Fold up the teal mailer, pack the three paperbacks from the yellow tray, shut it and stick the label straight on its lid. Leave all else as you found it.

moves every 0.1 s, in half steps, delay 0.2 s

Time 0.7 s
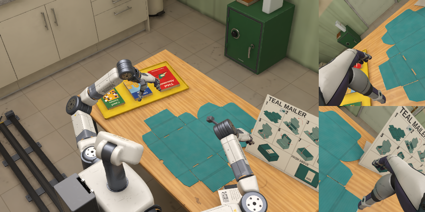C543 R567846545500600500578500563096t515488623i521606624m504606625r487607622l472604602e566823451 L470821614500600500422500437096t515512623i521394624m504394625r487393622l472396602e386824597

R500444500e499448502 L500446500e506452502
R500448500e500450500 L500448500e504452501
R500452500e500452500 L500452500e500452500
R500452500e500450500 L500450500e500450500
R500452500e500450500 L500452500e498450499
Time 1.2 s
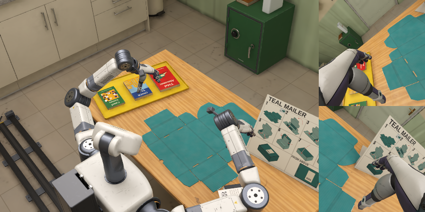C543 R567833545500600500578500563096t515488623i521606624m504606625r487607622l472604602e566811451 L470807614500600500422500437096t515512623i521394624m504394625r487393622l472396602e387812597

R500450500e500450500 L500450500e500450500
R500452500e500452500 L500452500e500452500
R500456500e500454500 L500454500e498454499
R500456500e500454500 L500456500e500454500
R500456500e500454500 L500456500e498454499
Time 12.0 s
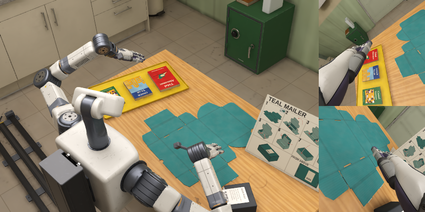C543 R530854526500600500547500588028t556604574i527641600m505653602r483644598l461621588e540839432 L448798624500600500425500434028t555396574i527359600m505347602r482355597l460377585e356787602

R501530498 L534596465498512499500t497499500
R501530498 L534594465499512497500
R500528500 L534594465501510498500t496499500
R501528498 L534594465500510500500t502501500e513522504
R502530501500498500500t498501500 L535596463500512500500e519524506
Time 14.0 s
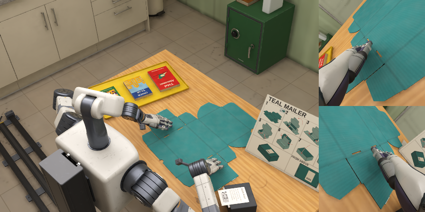C543 R531878526500600500547500589028t557603574i527641600m505653602r483644598l461621588e533844423 L472878599500600500410500456029t556396574i527359600m505347602r482355597l460377585e368815602

hold
R500504500t500501500 L499504502
R499516502t499500500 L499518502
R497530501t501500500 L499532502
R498538499t499500500 L499538502
R497536501t501500500 L496536501
R494524506t499500500m500499502 L487522502
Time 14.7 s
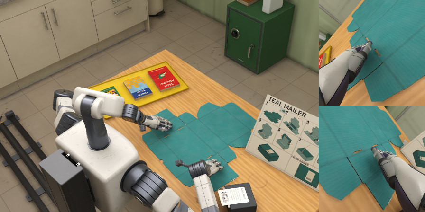C543 R530882526500600500547500589028t556604574i527641600m505653602r483644598l460621588e531845423 L472882599500600500410500456029t556396574i527359600m505347602r482355597l460377585e369817601

R484514512m500499502 L475514507
R477512520t499500500i501502497m500499502 L463512511i500499498m500504505
R470510528i502502497m501498503 L451510514
R475508540m502497505 L440508510i499499498m499505506
R485506548i503502497 L437508505m499506507
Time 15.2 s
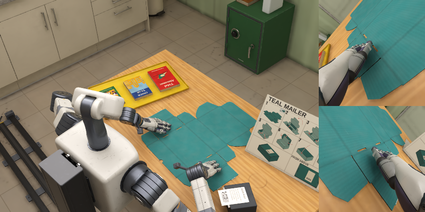C543 R528885529501600502547497588031t555604574i525643598m503657598r482645597l460621588e528849426 L467885600502600501410502457032t556396574i527357597m505343598r483354597l460377585e363815600

R500508546m502496504 L448508498i499500498m499506508
R509508538m502496505 L459508491i500500497m499507508
R512508529i502502496m502495506 L471508486m500507508
R510510522i501502496l500499500 L479508487i500501499m500506507
Ri501503494m501495505 Lm501508508
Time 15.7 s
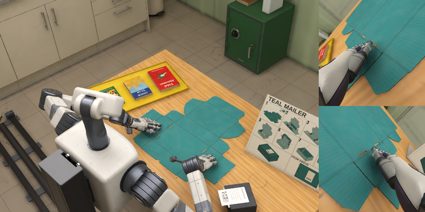C543 R526884539501600503547497588030t555604574i527643598m505655600r482645598l460621588e527852436 L455884600502600501410502457032t556396574i526356597m503344598r483355597l460377585e354809597

Ri499502496m501496504 Li500499501m501509510
Ri499502498m501495505l499504495 Li500500501m501510510r499501501
Ri499502498m501496503 Lm502509510
Rm501495504
R497510495492500504500i500502498m500496502e508496502 Lm502509510r500501501
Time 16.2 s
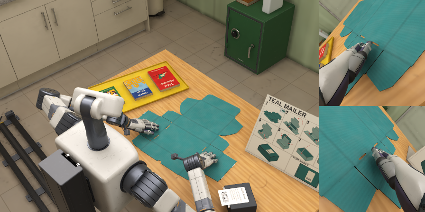C543 R527884541502600503547496588030t555604574i527643597m505654602r482645598l461619590e528852437 L453884599502600501410502456032t556396574i527356596m503344598r482355597l460377585e353808597

R492510487m500496503 L497508501
R492496487m500498501 L497496501m502510511
R494476492i500499501m500497502 L498480499m502510511r500501501
R502452501497498503500i500498502m500498501 L500458500m502511511
R508434509499494502500m500498502 L505440506497502501500m501508508r500500499
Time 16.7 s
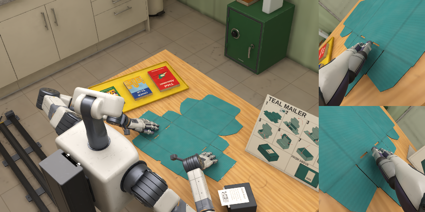C543 R525884539501600501547498588031t555604574i527646594m505655600r482645598l460621588e529851437 L453883600502600501410502457030t556396574i527357596m505347602r482356598l460377585e352807597

R524442522502484501500i500499501m500500501 L522442524500512500500m500498499r500499499
R538466537503474499500m500501501 L542464541501524498500m499493493
R552484548504468499500 L556482556499530496500m499492492
R555490551506464500500 L560490561500532494500e545504523
R553492550506464500500 L560490561501532492500m499498497
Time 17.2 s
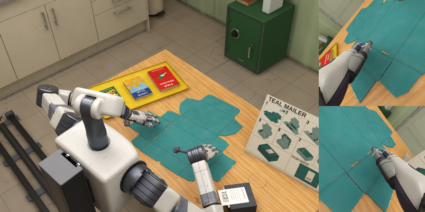C543 R531872545501600502535498594030t555604574i527644597m505654601r483645598l460621588e536846442 L459872605501600500406501466028t556396574i527357596m505350606r482355597l460377585e356805599

R551490550506464500500 L558490561501534492500
R551490550508466501500 L557490558500534494500
R553492550508466501500 L558490561501532492500
R553494550508466501500l500499500 L559492559502532492500
R551492550506464500500 L559492559502532492500
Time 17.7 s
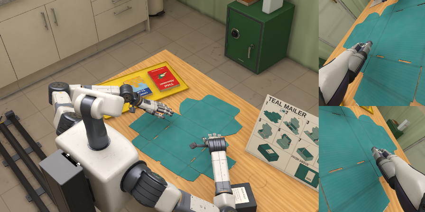C543 R543870556499600507507493600030t555604574i527643597m505654602r483645598l460621588e542840449 L472870619506600499401506492030t556396574i527357596m504347602r482355597l460377585e367807604

R548492547507466498500 L556492556502532494500
R545492542507470498500l499504495 L551492552500528494500
R537494535506476500500 L543494543502524494500
R529494528504480499500 L534494532501518496500
R517496518503488499500 L519496519501512498500
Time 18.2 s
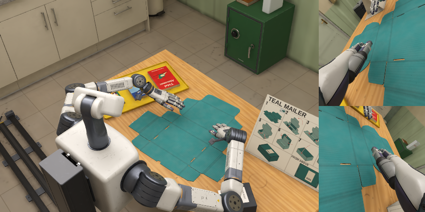C543 R556868570496599512476487596030t555604574i527643597m505654602r483645598l461619590e545833464 L488868634512599496403513520030t556396574i527357596m504347602r482355597l460377585e389813607

L508498509
hold
hold
hold
Rl500502497
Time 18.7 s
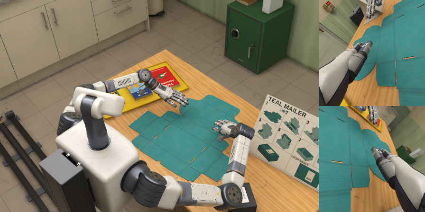C543 R559867573496599513469486594030t555604574i527643597m505654602r483645598l460621588e545831468 L492867638513599495405514527030t556396574i527357596m504347602r482355597l460377585e395814607

hold
R503500499
hold
hold
R500502500
hold
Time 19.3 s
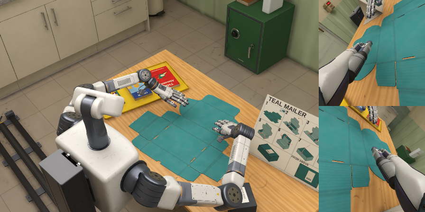C543 R559867572496599513469486594030t555604574i527643597m505654602r483645598l461620588e545831468 L492867638513599496405514527030t556396574i527357596m504347602r482355597l460377585e394814607

hold
Lt501500500i500500501
Lt514511507i497506508m500512512r500504504
Lt522538524i493517517m499552524r501532521l501512510
Lt509568541i491527521m500595504r505581514l508551518
Lt472588543i492526517m502593463r507597474l517578494
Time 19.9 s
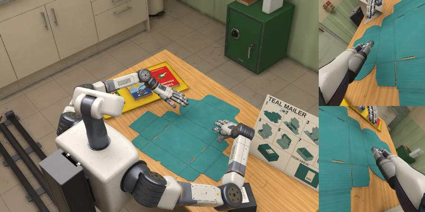C543 R559868572496599513469486594030t555604574i527643597m505654602r483645598l461620588e545831468 L492867638513599496405514527030t569408582i523363604m504364616r482363605l460379588e394814607

Lt442581527i495522512r506567451l516567466
Lt449552509r503525458l517531458
Lt474525498m500503492l507505478
Lt491510497m500500494r500501494l500500493
Lt494504499r500500496l501500497
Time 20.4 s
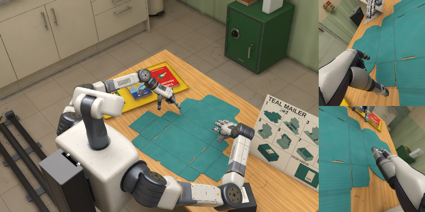C543 R559867572496599513469486594030t555604574i527643597m505654602r483645598l461621588e545831468 L492867638513599496405514527068t521508624i515394623m506457579r490460570l478461562e394814607

Rt506497502i499497503m499497503 Lr500500498l500500498
Rt521476515i495488512m499474518r500486512l499501499 Lt497500500r500500498
Rt519446533i491478519m499422519r503445523l503473515
Rt492420545i490470521m501398482r506406499l513433507
Rt447409536i493478514m503422453r507414459l517422478
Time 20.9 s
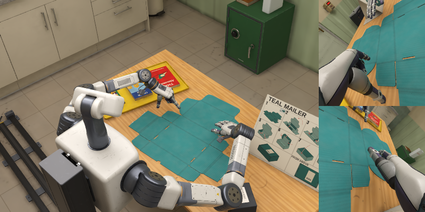C543 R559867572496599513469486594030t574582589i522632608m504622622r483626612l461616593e545831468 L492867638513599496405514527072t515512623i515394624m506456575r490460566l478461560e394814607

Rt443435518i497483508r505451451l512448460
Rt462466503r502488469l507483465
Rt488484497i500495502m500499495l504499485
Rt493493498r500500495l501500494
Rt495508500i500484502r500501496 Lt500492501i500514502
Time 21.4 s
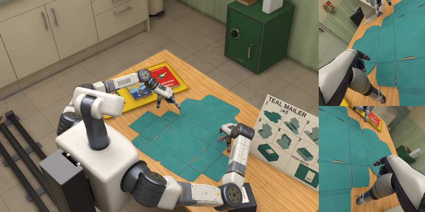C543 R559867572496599513469486594067t521493625i515606623m506544575r490539571l478538563e545831468 L492867638513599496405514527072t515512623i515394624m506456575r490460566l478461560e394814607

R501500504500498500500t496512501i500482498 L497500501t500488501i500518498
R502500507500496500500t499513501i500485496 L496502501500498500500t500488501i500516496
R501500509500496500500t499509496i500487483r500500499 L493504502500496500500t500490498i500513485
R501504509t500510490i501490485 L493506502500496500500t500489491i501510485
R501510509500498500500t501512483i500497493 L495510503500496500500t501487483i500503492
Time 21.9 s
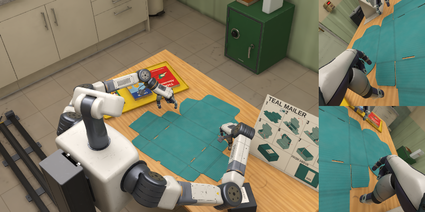C543 R560868573496599513468486594045t515503624i515584619m506543574r490540567l479539560e545831470 L491868638513599496404514526047t515498624i515416619m506456575r490460566l478461560e394814607

R502514507500498500500t500509486i500499497 L496514501t501490485i501502496
R501516504t500504492 L497518501t500496491i500501498
R501516503t499501501i500497499 L498518499t499499501i500503499
R500518500t500499500i500500499 L500516500t499500500i500500499e502498501
R500518500t500502499i500498499 L500516500t500499499e502500501
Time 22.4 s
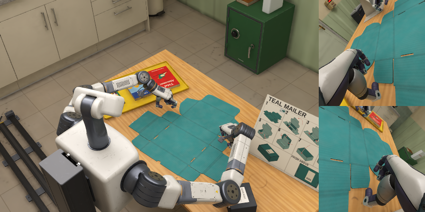C543 R560870575495599513466486593030t516516608i516578608m506543574r490540566l479539560e544831472 L490871638513599496404514524031t516485608i516422608m506456575r490460566l478461560e393815607

R500518500t501507497i501495498m500500497r500500497l501501498 L500516500i500500499
R500516500t500501499i500500499m500500499r500500499l501500499 L500518500
R500516500t500499499i500502500m500500501r500500501l500500501 L500516500
R500514500m500500502l500500501 L500514500
R500512500r500500501 L500512500
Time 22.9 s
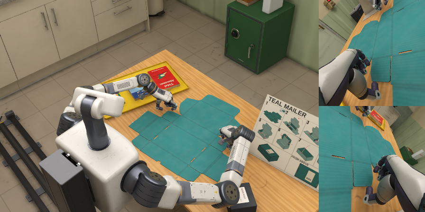C543 R560875575496599513466486593025t516519607i516575607m506543573r490540565l479539558e543833472 L490875638513599496404514524030t516484607i516423607m506456575r490460566l478461560e393816606

R500508500 L500508500
R500508500 L500508500
R500506500
hold
L500500500
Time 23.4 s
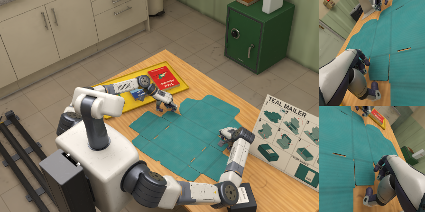C543 R560877575496599513466486593029t516517607i516577607m506543575r490540566l479539559e542834472 L490877638513599496404514524030t516484607i516423607m506456575r490460566l478461560e394818606

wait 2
L500502500
R500506500 L500506500
R500510500 L500510500
R500514500 L500512500
R500512500 L502512501
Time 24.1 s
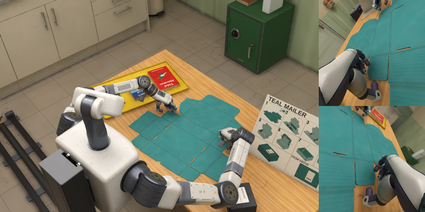C543 R560878575496599513466486593029t516517607i516577607m506543575r490540566l479539559e542834472 L490878638513599496404514524030t516484607i516423607m506456575r490460566l478461560e394818606

R500512500 L500512500
R500512500 L500512500
R500512500 L500514500
R500500500 L500500500
hold
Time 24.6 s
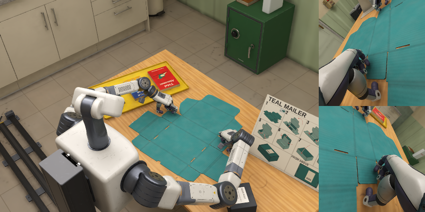C543 R560881575496599513466486593028t516517607i516577607m506543575r490540566l479539559e541835473 L490881638514599496404514524030t516484607i516423607m506456575r490460566l478461560e395819605

hold
hold
hold
hold
R502502501 L502504501
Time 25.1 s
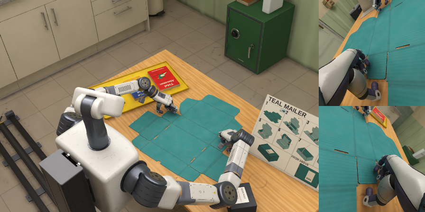C543 R560881575496599513466486593029t516517607i516577607m506543575r490540566l479539559e541835473 L490881638513599496404514524030t516484607i516423607m506456575r490460566l478461560e395819605

R500504500 L503506499502500501500
R494504505 L506506494
R489504509 L512504489
R485504514 L517504486t500499499
R485502514502498501500 L517502486
R488494511t501499500 L512496489
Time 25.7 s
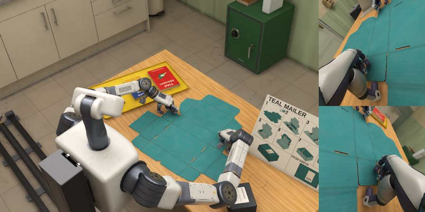C543 R559881576496599513467486593028t516517607i516577607m506543575r490540566l479539559e541835473 L491881637513599497404513524030t516484607i516423607m506456575r490460566l478461560e396819605

R491486508t501500500 L511486491499500497500
R491476508t502501500 L511476493t503498499
R489468509t503502499 L509468490
R486464512 L512464487
R483462515t504504498 L516462484t504498499
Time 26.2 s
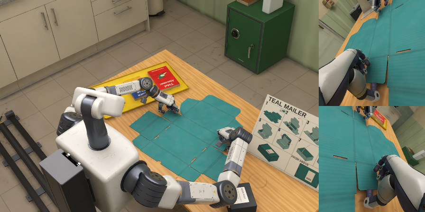C543 R558877577496599513466486593032t514514608i516577607m506543575r490540566l479539559e541834474 L493877636513599497404514524030t514485607i516423607m506456575r490460566l478461560e395818606

R477462520 L524462478
R471464526 L529464474t505497498
R462468532t505504498 L536468467
R459474537t505504498 L539476462e515486505
R453488542 L545488458t505499499
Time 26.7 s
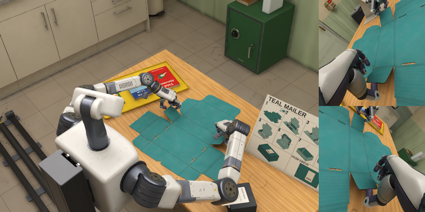C543 R554867580496599514466486593030t515516607i516577607m506543575r490540566l479539559e542832475 L496867633514599498404514524029t515484607i516423607m506456575r490460566l478461560e395815607

R453500544 L547500458
R451512543 L547512458
R456522539t502497501 L542524459t502504501
R462534534t501495502 L537536463
R469534532t500495501 L532538470t500505501
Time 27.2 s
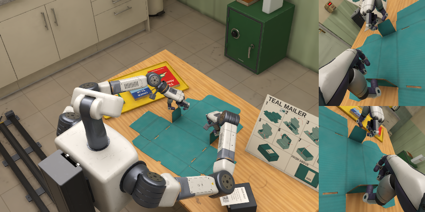C543 R543864590496599513466486593025t519520605i516577607m506543575r490540566l479539559e539830484 L507863622513599497404514524025t519480605i516423607m506456574r490460566l478461560e402813607

R476534524t499496501 L526534479t499504501
R481540513t498497500 L516540484
R492544506t498498500 L506544494t498502500
R499542502t498499500 L502542501e506512495
R505534497 L497534503
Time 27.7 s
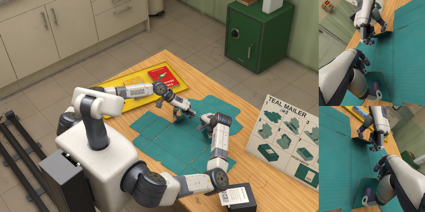C543 R537873595495599513466486593030t517515607i516577607m506543575r490540566l479539559e534833488 L513874617514599497404514524031t518485607i516423607m506456574r490460566l478461560e407818605

R506522495t499500500 L494520505t499500499
R507496492 L492496504t499499499
R506468489 L490470505
R506444481t500501499e528482477 L482444505
R503430471e532480470 L470430501
